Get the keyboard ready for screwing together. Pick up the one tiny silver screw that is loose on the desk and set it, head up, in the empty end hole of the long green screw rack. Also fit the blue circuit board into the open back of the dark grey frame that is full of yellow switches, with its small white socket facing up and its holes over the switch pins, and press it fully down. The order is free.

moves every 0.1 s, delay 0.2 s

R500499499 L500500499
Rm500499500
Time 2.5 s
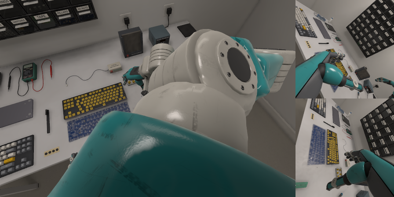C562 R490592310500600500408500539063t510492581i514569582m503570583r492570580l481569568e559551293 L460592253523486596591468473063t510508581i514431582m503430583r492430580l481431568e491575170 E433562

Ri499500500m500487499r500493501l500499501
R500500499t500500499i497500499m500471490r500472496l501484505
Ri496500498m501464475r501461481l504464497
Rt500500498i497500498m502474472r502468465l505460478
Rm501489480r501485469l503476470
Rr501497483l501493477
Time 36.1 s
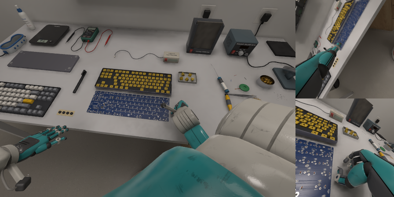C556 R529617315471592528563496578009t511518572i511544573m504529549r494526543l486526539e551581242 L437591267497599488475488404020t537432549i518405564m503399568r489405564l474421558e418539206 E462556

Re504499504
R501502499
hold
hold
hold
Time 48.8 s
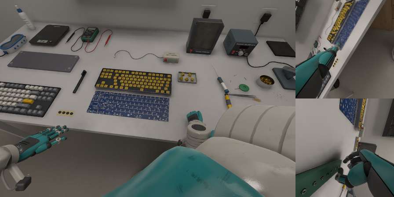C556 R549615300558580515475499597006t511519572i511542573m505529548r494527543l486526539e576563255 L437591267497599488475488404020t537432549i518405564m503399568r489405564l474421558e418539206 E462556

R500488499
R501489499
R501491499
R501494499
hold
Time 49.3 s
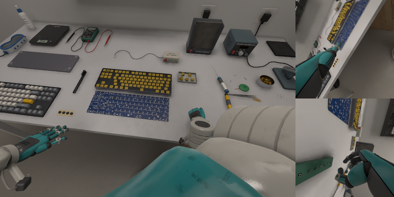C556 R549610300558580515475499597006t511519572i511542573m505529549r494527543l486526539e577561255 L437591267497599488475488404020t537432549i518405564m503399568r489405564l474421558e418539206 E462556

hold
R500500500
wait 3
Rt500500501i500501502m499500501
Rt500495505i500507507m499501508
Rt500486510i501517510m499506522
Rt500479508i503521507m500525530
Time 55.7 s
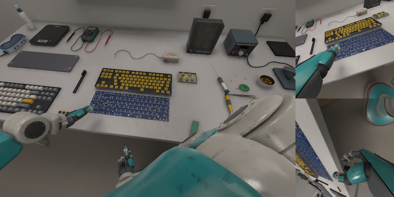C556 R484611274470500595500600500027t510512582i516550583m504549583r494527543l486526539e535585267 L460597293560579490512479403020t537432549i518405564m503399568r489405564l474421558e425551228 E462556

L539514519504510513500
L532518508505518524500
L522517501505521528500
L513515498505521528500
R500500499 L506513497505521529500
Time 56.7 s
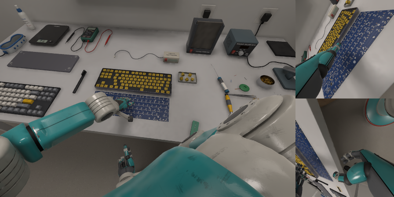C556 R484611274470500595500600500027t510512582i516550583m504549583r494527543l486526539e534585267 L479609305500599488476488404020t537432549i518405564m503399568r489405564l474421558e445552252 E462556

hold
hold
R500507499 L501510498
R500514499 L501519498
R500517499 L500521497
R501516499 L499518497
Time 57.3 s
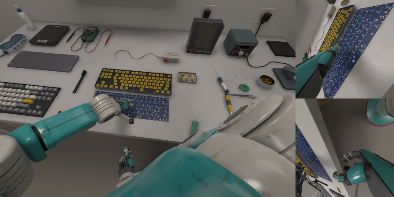C556 R484613274470500595500600500027t510512582i516550583m504549583r494527543l486526539e534585266 L479612305497599488475488404020t537432549i518405564m503399568r489405564l474421558e446552252 E462556

R501510499 L500514496e506513496
L500511494e503513494
L499508487m499500500e496511490
L498505480m500502502e489508487
L497503475m500503504r500501501
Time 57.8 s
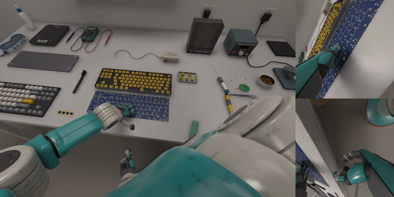C556 R484619274470500595500600500027t510512582i516550583m504549583r494527543l486526539e534585265 L479620303497599489475489404022t537432549i518405563m503395563r488404563l474420558e449559250 E462556

L497502473m500503504
L497502472i500502503m500505506r500502503
L497501472m500506508r500503504
L497501472m500507509
R500500499 L496502472r500503504
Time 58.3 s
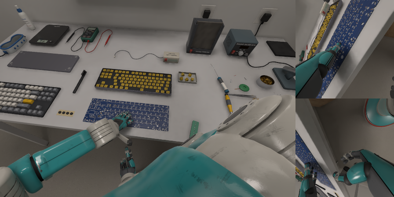C556 R484619274470500595500600500027t510512582i516550583m504549583r494527543l486526539e534585265 L477621292497599490475490404023t537432549i518403561m503394561r488402561l474420558e441562242 E462556

L496502472i500503503m501507509r500504504l500500499
L497502474m501508510
L499502482r500503504
Li500503503m501510511r500503504l499500500
Li500503504m501511512r500504505
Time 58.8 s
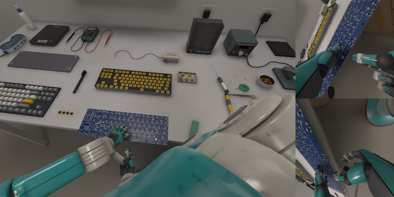C556 R484619274470500595500600500027t510512582i516550583m504549583r494527543l486526539e533585265 L476620279497600490475490404022t537432549i518404563m503395563r488404563l474421559e435564233 E462556

Lm501512512l500500499
L500500497i501503503m501512512
L499489497r501505505
L498476497m501511511l500498498
R500499501 L490468496i500499499m500510508r500499499e484478501
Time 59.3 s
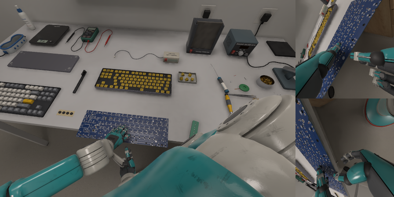C556 R484619274470500595500600500027t510512582i516550583m504549583r494527543l486526539e533585265 L476619278497599490475490404019t537432549i518407565m503398566r488405566l474422560e434564232 E462556

R500499504t500501500 L478468493i499498498m500497497r500496496
R499499507t500508499i500496500m500496499 L465471490m500494495l499499498
R498499510t500501500i500500501m500499500 L455473488i500499499m500493494l499499498
R498500513t500508498i500496499m500496499 L449474487m500495496
R498500514t500500501i500499499m500500501 L449474487m499496496r500500499
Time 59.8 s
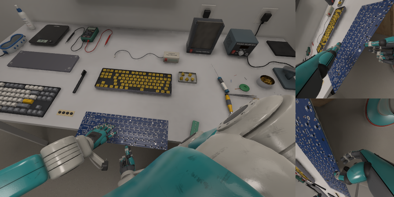C556 R483619276470500595500600500022t510516582i516548583m504547582r494527543l486526539e534585266 L464604275497599489475488404017t537432549i517406565m503403572r489405565l474420558e425553228 E462556

R498500514t500498501i500499500 L449475487500501500500
R498499514500501500500 L453477488m500499498
R499500509t500498500 L471485492m500498498
R501500503 L490494497l500498498
hold
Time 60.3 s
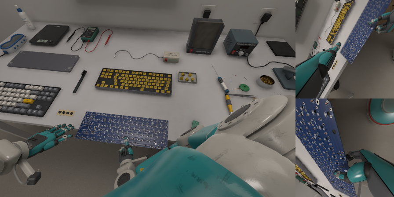C556 R482619284471500596500600500022t510515582i516547583m504547583r494527543l486526539e534584270 L438592269497599489474489404019t537432549i518406564m503400569r489405564l474420558e418538209 E462556

Rt500506500i500494500m500494500 Lm500499498
Ll500499498
Rt500506500i500494500m500494500
Rt500505500i500494500m500494500 L502499499m500499499
Rt500505500i500494500m500494500 Lm500499499l500499499
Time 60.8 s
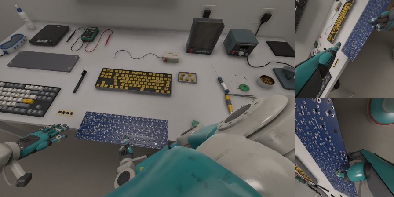C556 R482619284471500596500600500012t510519582i516542583m504542583r494527543l486526539e534584271 L437591269497599489474488404019t537432549i518406564m503399568r489405564l474418556e418537208 E462556

Rt500506500i500493500m500494500
Rt500506500i500495499m500494499 Lm500499498
Rt500505500i499497499m500498499
Rt501511495i498494497m499494496r500500499l501500499
Rt503520489i497490495m499491494r500500498l501500498 Lm500499499
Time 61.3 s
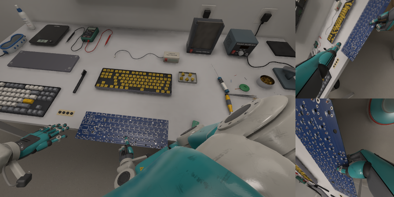C556 R482619284471500596500600500000t510526583i516535583m504535584r494527543l486526539e534584271 L437591268497599489474488404019t537432549i518406564m503399568r489405564l474418555e418537208 E462556

Rt503523485i497487493m499488492 Lm500499499
Rt503522487i497488494r500500498l500500498
Ri497487494m500488493 Lm500499498
Rt504522488r500500498l500500498
L501500501
Lm500499499
Rr500500498l500501499 Lm500499499
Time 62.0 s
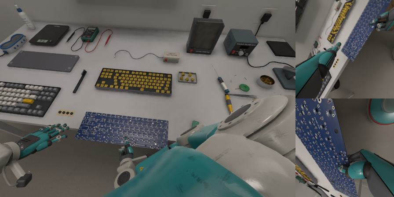C556 R482619284471500596500600500000t509528582i515534583m504534582r494527540l486526536e534584271 L437591268497599489474488404019t537432549i518406564m503399568r489405564l474418555e418537208 E462556

hold
Lm500499498
R501493502
R502483507499500501500
R503477513497500501500 L502499500m500499499
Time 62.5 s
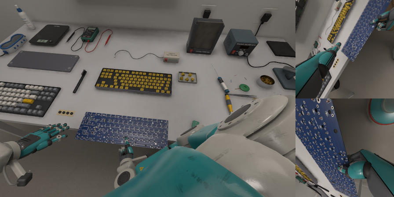C556 R482618284471500596500600500000t510527582i515534583m504534582r494527538l486527534e534584271 L437591269497599489474488404019t537432549i518406564m503399568r489405564l474418555e418537208 E462556

R504475520495500501500 Lm500499499
R505476527493500501500t502523487m499490494r499501499l500501499
R505477534492500501500 Lm500499498
R506480538492500501500
R507482540492501501500
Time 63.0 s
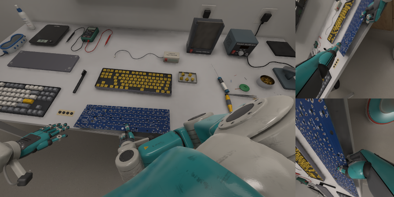C556 R483607294471508595499600491000t510527582i515533583m504533582r493528537l486527534e539580278 L437591269497599489474488404020t537432549i518406564m503398567r489405564l474418555e418537208 E462556

R507485541494501501500 Lm500499499
R506488541496500501500 Lm500499499
R506492541498500501500
R506494541 Lm500499498
R507496540t504524487i498489495m498489494r500501500
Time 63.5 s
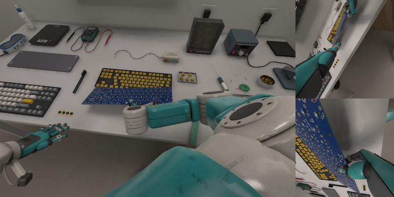C556 R486600316471519594498598480000t509527582i515533583m505534582r493528537l486528533e545571290 L437591269497599488474488404020t537432549i518406564m503399567r489405564l474418555e418537208 E462556

R507496540500500500500
R507496540 Lm500499499
R506496540i498488494m498488493 Lm500499499
R505497531
R503498515 Lm500499498
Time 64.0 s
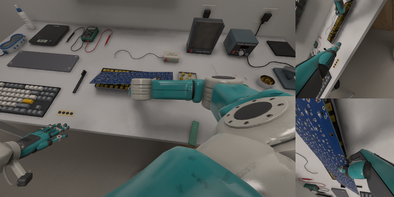C556 R489598338471519594497598479000t509527582i514534583m505534583r493529537l486528533e547564296 L437591269497599488474488404019t537432549i518406564m503399568r489405564l474418555e417537207 E462556

Ri497491495
hold
Lm500499499
Ri499487494m499489493 Lm500499499
hold
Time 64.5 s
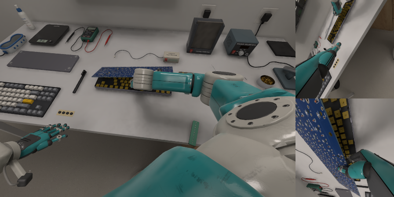C556 R490597344471519594497598479000t509527582i513534583m504534583r493529537l486528533e547562298 L437591269497599488474488404019t537432549i518406564m503399568r489405564l474418555e418537207 E462556

Lm500499498
R500499498
Rt502524486i497489494m500490494
Lm500499499
Ri497490495 Lm500499499
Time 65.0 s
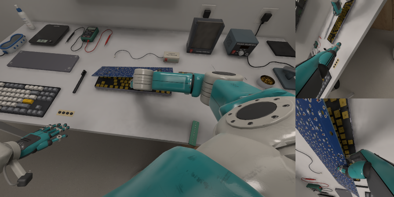C556 R490598344471519594497598479000t510527582i515533583m503534582r493529537l486528533e547562298 L437591269497599488474488404019t537432549i518406564m503399568r489405564l474418555e418537207 E462556

R501501499i496492496
R500506497501501503500 Lm500499498
R498511495501502505500i498488494
R498513495501503505500t503523487i499485493m501490495
R499512496501502504500 Lm500499499
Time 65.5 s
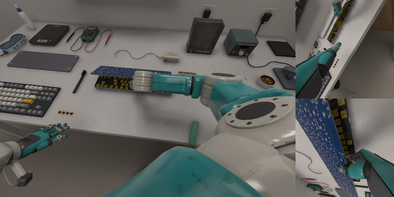C556 R490599343471518594495598480000t509528582i513535583m502534583r493529537l486528533e546563297 L437591269497599488474488404019t537432549i518406564m503399568r489405564l474418555e418537207 E462556

R500509497i498487494 Lm500499499
R501508498
R501507499i497489495m501489494 Lm500499498
R501506500
R501503499
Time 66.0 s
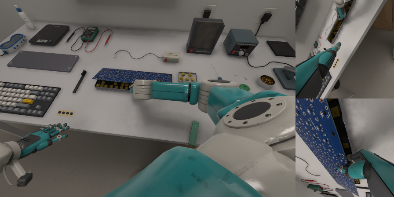C556 R489605342473516595490598481000t509527582i516533583m502534583r493529537l486528533e545566295 L437591269497599488474488404020t537432549i518406564m503399567r489405564l474418555e418537207 E462556

Ri495492496 Lm500499499
Lm500499499
R500500499i496490495m500489493
Ri499486493 Lm500499498
Ri498487494
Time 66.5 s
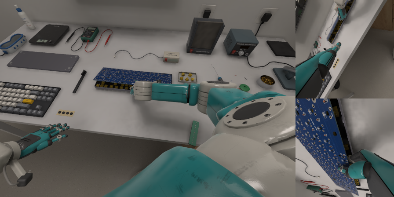C556 R489607342473516595490598481000t508528582i512534583m503534583r493529537l486528533e545567295 L437591269497599488474488404019t537432549i518406564m503399568r489405564l474418555e418537207 E462556

Ri496491496
Ri497490495 Lm500499499
R501498499i497488494 Lm500499499
R502498499i499487493
Lm500499498
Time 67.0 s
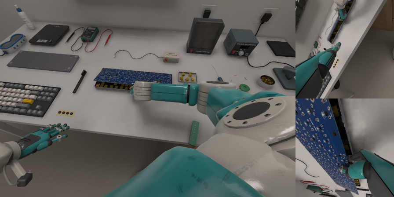C556 R489607342473516595490598481000t508528582i513534583m504534583r493529537l486528533e545567295 L437591269497599488474488404019t537432549i518406564m503399568r489405564l474418555e418537207 E462556

Ri497489494
hold
Rt504523487i497490495 Lm500499499
R502499499i496492496 Lm500499499
R502499500500499500500
